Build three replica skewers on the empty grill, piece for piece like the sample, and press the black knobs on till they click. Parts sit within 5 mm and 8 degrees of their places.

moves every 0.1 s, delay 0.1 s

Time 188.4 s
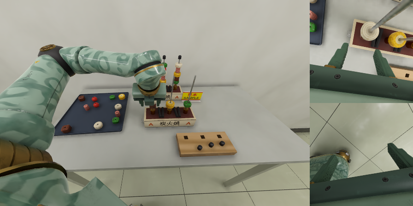C542 R626674231500600500586500450110e613580170 L494579334500591541600500499056e423532331 E530542

L453519515500514500500
L453520517500515500500
L454520518500515500500
L454520519500515500500
L454519520500515499500
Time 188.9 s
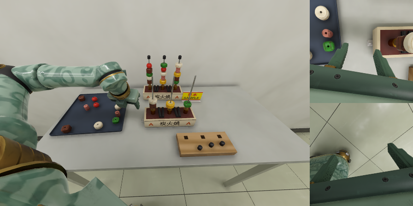C542 R626674231500600500586500450110e613580170 L470589342510591539597500475056e392540314 E530542

L456519522500514499500
L459517523500511500500
L469513518500508500500
L479508511500505500500
L490504505
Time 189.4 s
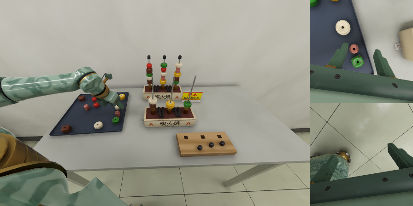C542 R626674231500600500586500450110e614580170 L449598353519592536589500454056e377542295 E530542

hold
hold
L500499500
L500500500500499500488
L500506500500496500500
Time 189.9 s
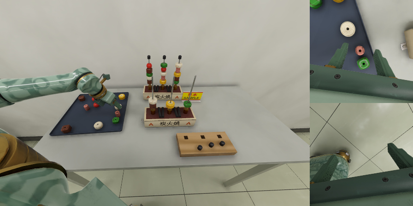C542 R626674231500600500586500450110e614580170 L446599355519591536588500453056e377542293 E530542

L501514500500492500500
L501521500501489500500
L500525500501488500500
L500524500500492500500
L500518500
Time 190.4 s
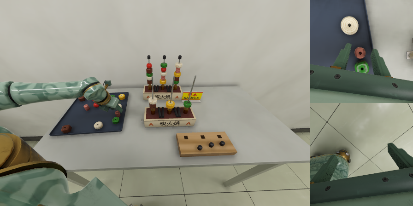C542 R626674231500600500586500450110e613580170 L447609355514591538595500467044e378543296 E530542

L500510499
L499503499
hold
hold
L500499500500500500477
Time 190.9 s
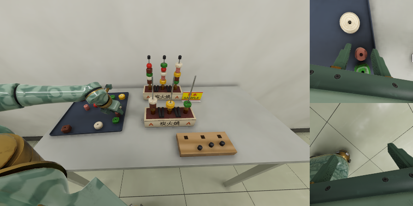C542 R626674231500600500586500450110e614580170 L447613355513591538595499468044e379543298 E530542

hold
hold
hold
L500498500
L500490500500500500496
L501480499
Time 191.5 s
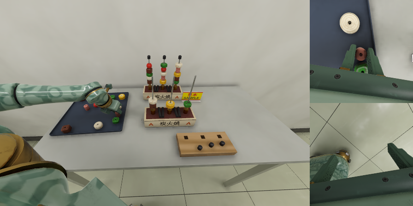C542 R626674231500600500586500450110e614580170 L447612355513591538595499468025e379543298 E530542

L507468497500499500500
L515459495500498500500
L527456491500498501500
L535458488500498501500
L540461487500497500500e524493533
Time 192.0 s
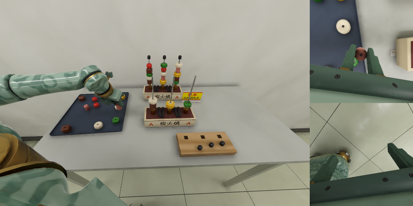C542 R626674231500600500586500450110e614580170 L455593352512591539596500471025e381542300 E530542

L542463486500497500500e530488535
L544464486500497500500
L545466485499497500500
L546466485499497500500
L545467486500497500500
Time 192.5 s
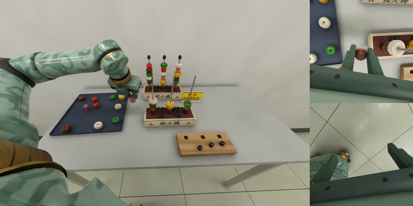C542 R626674231500600500586500450110e613580170 L477574344509591539597500476025e398536318 E530542

L546466487500496500500
L545466489500496500500
L545465493500497499500
L545465496501498499500
L545464501501498500500
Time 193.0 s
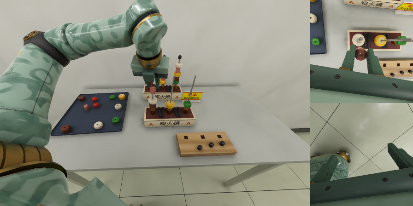C542 R626674231500600500586500450110e613580170 L501556339507592540598500483025e425523329 E530542

L543466506500498500500
L533474508500498499500
L521483507
L509492504
L503497502
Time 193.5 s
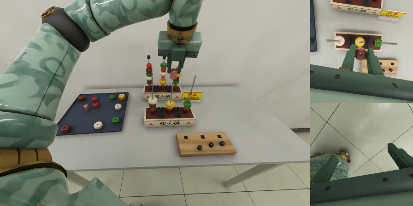C542 R626674231500600500586500450110e613580170 L519543341506592540599500486025e445511328 E530542

hold
L499500500
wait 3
L499500499
hold
hold
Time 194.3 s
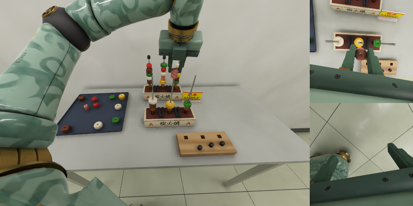C542 R626674231500600500586500450110e613580170 L519543341506591540599500486025e446511328 E530542

hold
L501500506
L503500512
L504501515
L503502512
L502502507
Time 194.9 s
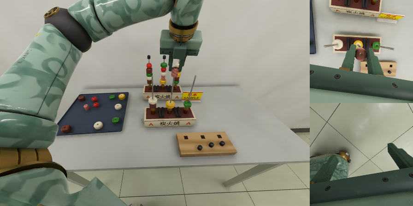C542 R626674231500600500586500450110e613580170 L520543345506592540599500486025e447512328 E530542

L501503503
L500506500
L499509500
L499514500
L499520499
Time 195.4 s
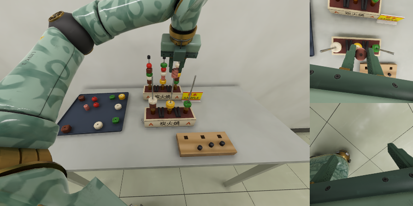C542 R626674231500600500586500450110e613580170 L521546348506591540599500486025e447514329 E530542

L500528499
L500536499
L499545500
L499550500
L499545499
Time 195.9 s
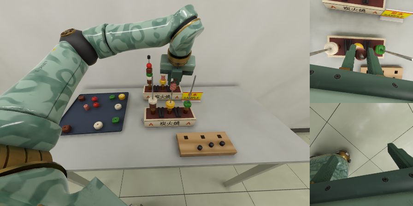C542 R626674231500600500586500450110e613580170 L521563348506591540599500486025e446524332 E530542

L499536499
L499524499
L499516499
L500508500
L500503500500500501500
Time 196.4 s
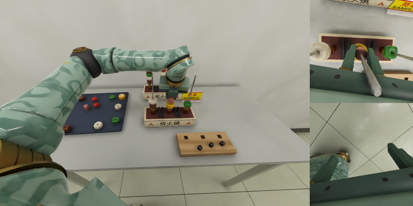C542 R626673231500600500586500450110e613580170 L521580347507591540599499485025e445534334 E530542

L500503500
hold
L499503500500500500520
hold
hold
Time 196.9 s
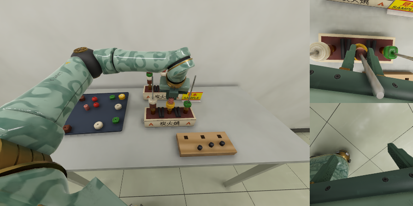C542 R626674231500600500586500450110e614580171 L521580347506591541599500485036e445534334 E530542

hold
L499498498
L499496492
L498492484
L496490473
